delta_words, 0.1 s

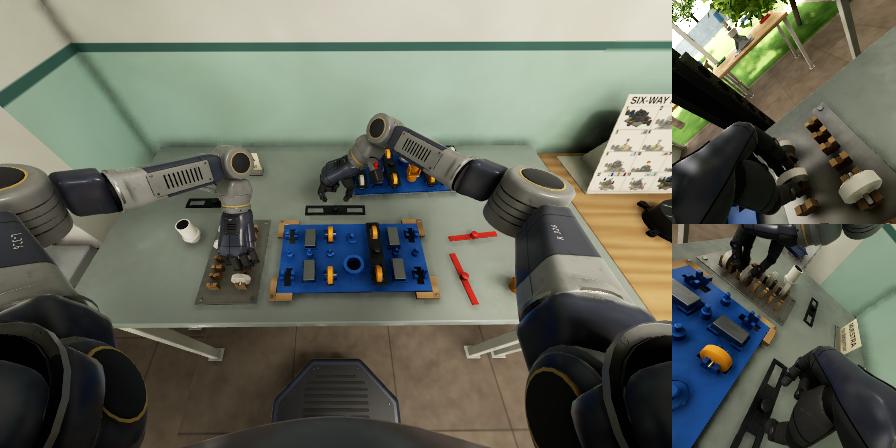R -2 548 472, 0 100 0, -100 0 -1, 28, tips 14 17 124, 15 76 126, 6 44 74, -10 40 66, -22 39 60. L -234 558 287, 0 100 0, 3 0 100, 13, tips 15 -32 125, 21 -59 126, 4 -59 126, -13 -56 122, -28 -58 110. Base. Head 0 55. Camera 1446, 0 82 57, 100 0 0

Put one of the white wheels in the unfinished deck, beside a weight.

R right 0 tipaway 0 close 1t500500500m500500499r500500499l500500500 L right 0 tipaway 0 close 13t500499500i500500499m499506500r500505500l501505500 B500500500 E500500
